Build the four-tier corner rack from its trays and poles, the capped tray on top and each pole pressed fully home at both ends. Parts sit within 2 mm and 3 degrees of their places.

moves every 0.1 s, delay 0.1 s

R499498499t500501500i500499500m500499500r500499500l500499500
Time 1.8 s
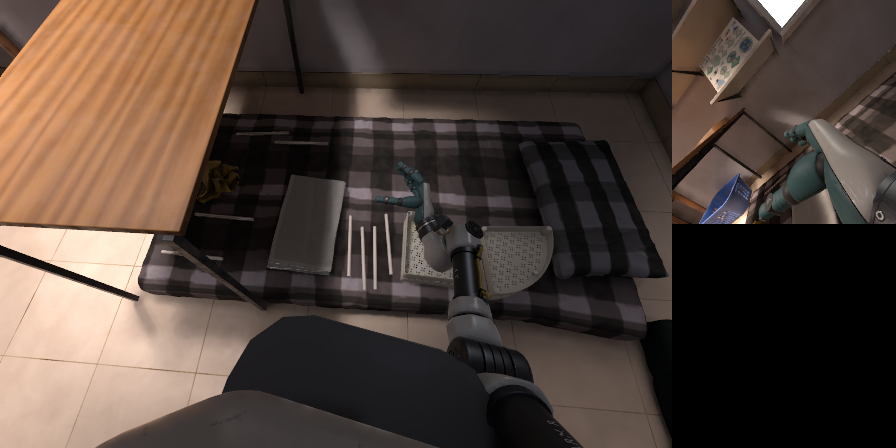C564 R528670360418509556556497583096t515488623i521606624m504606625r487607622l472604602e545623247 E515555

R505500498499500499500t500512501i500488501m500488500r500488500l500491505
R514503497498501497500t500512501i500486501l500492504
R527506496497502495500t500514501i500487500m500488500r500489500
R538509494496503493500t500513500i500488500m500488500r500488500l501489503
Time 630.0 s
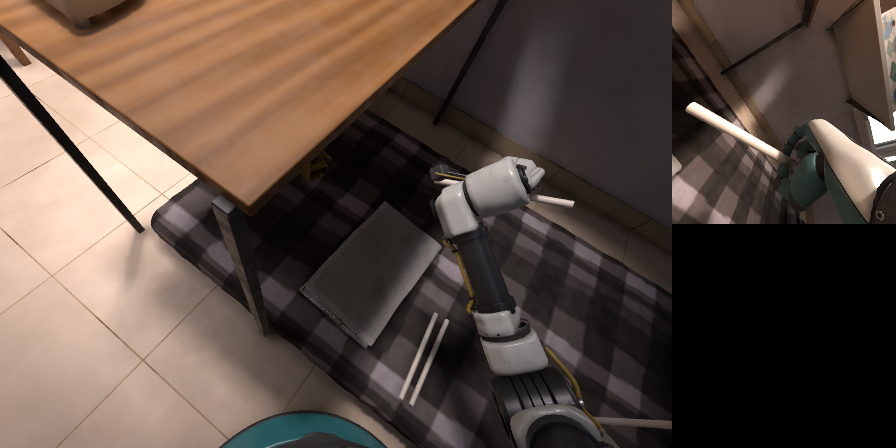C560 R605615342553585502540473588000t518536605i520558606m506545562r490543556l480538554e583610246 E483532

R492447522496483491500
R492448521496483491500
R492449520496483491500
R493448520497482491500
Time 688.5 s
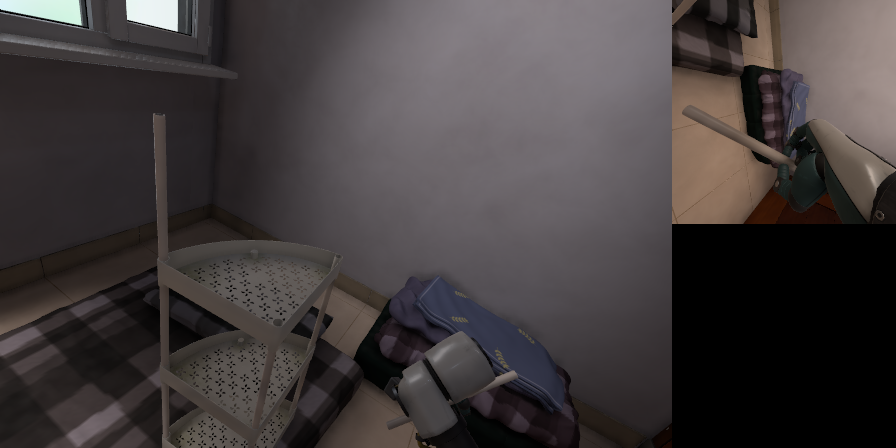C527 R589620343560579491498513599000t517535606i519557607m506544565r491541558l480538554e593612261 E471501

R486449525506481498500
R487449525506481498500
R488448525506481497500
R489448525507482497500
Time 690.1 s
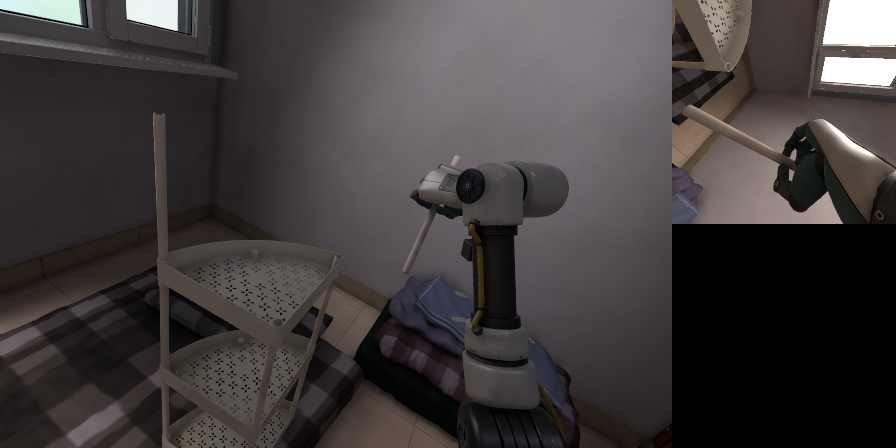C527 R560551394531559574410492544000t517535606i519557607m506544565r491541558l480538554e564578297 E471501

R450485519504482499500
R447488515504482499500
R447491511504483499500
R452498507504486500500
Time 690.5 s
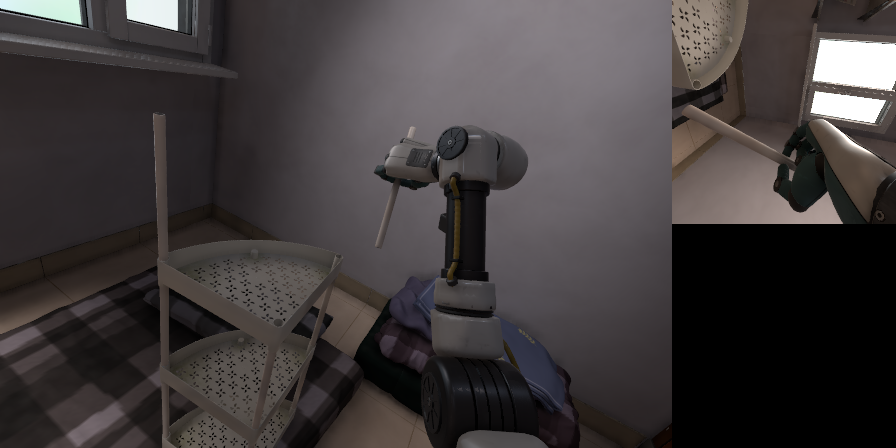C527 R538546403511555583402492519000t517535606i519557607m506544565r491541558l480538554e551568300 E471501

R461505504503489500500
R476514501501493500500
R489517499501496500500
R497513498
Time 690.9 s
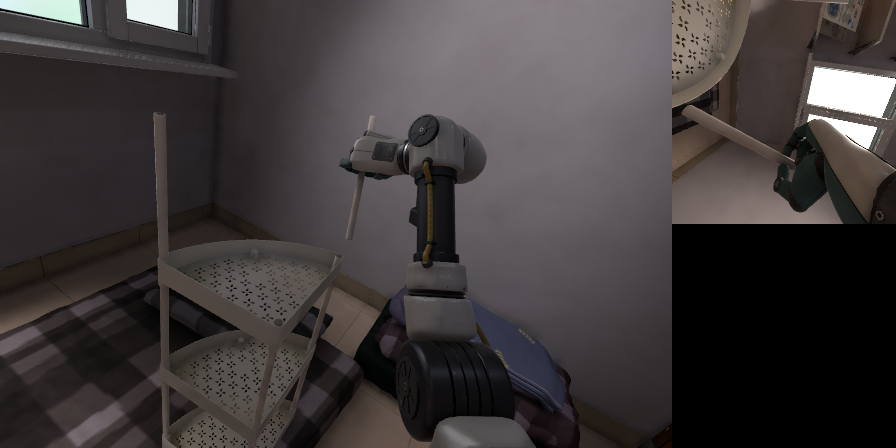C527 R524549405500552585400492505000t517535606i519557607m506544565r491541558l480538554e547570300 E471501

hold
R500497498
hold
hold
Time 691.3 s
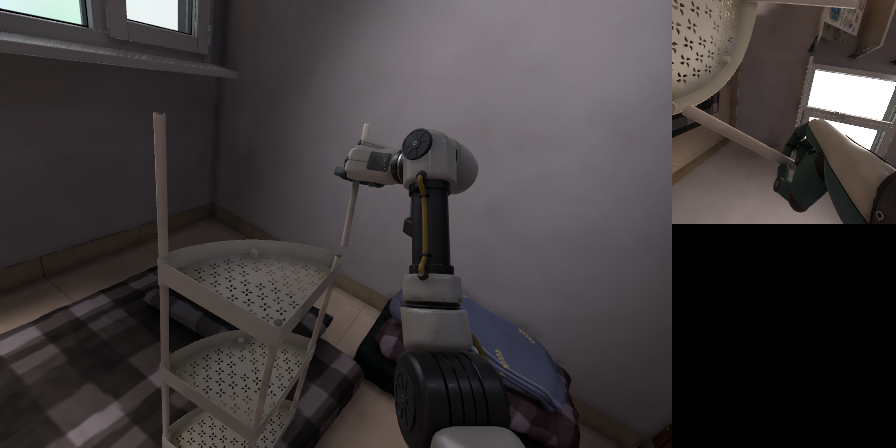C527 R524552405499552585400492504000t517535606i519557607m506544565r491541558l480538554e547571300 E471501

hold
R500498498
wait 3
R499503499
R499507499501500500500
R500509500502500500500
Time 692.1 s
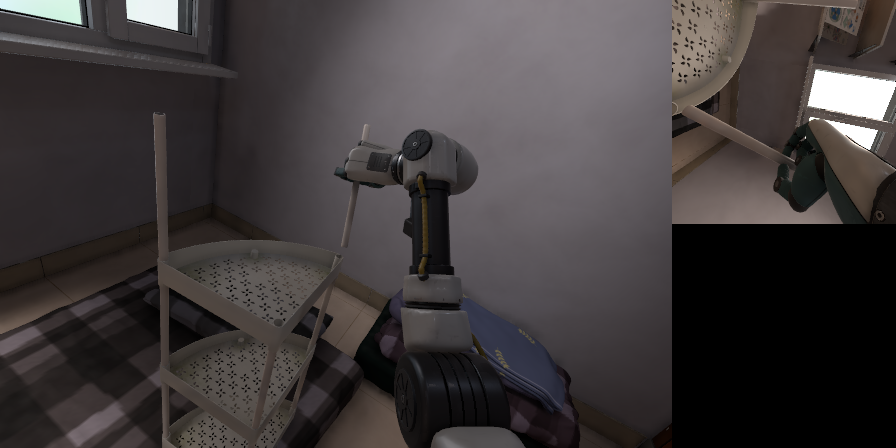C527 R524553405499552585400492504000t517535606i519557607m506544565r491541558l480538554e548573300 E471501

R500508500
R499507499501500501500
R499506498
R500504498
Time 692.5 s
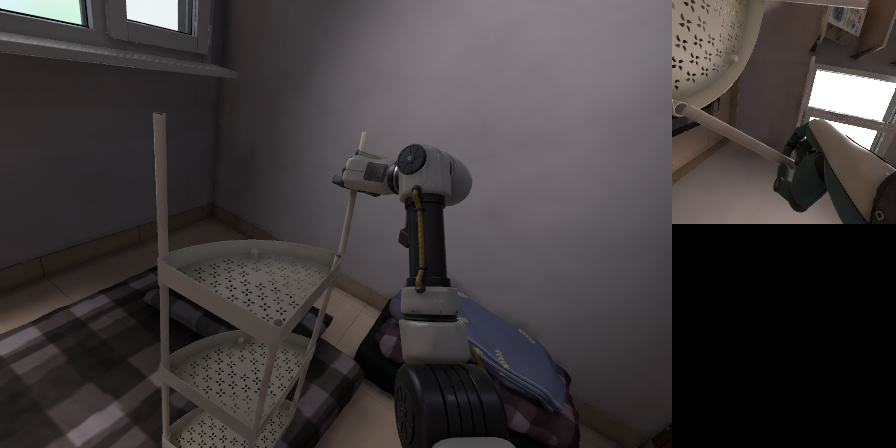C527 R524557406499550586400491504000t517535606i519557607m506544565r491541558l480538554e549576299 E471501

R500502499
R499501500
R499499502
R499499503
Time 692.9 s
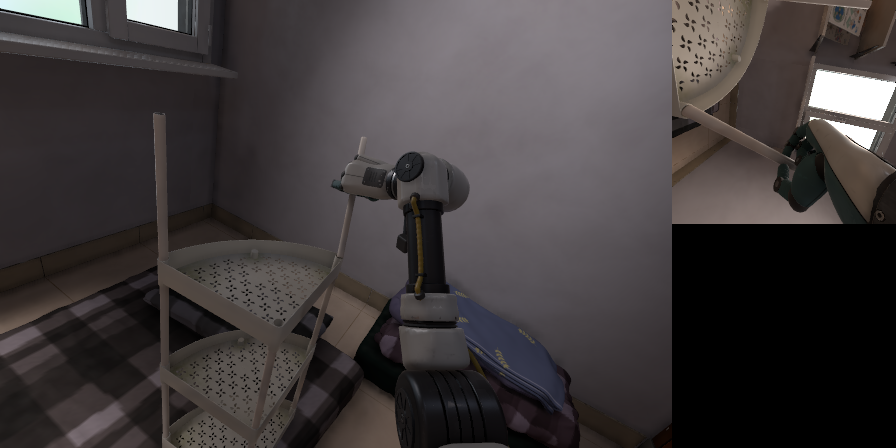C527 R524559406499550586400491504000t517535606i519557607m506544565r491541558l480538554e549576299 E471501

R500498502501501500500
R500497497504501500500
R500495491508500500500
R500494486510500500500
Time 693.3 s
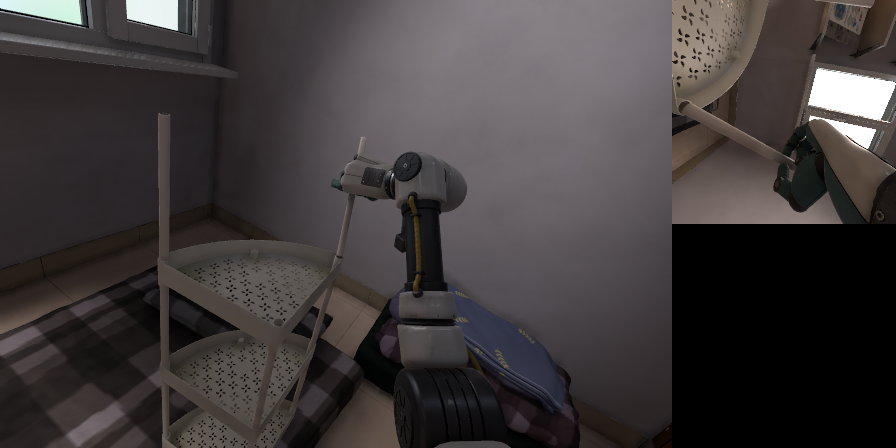C527 R524559406500547588401491504000t517535606i519557607m506544565r491541558l480538554e550579298 E471501

R500493485512500500500
R500494484512500500500
R500495484512500500500
R500495484512500500500
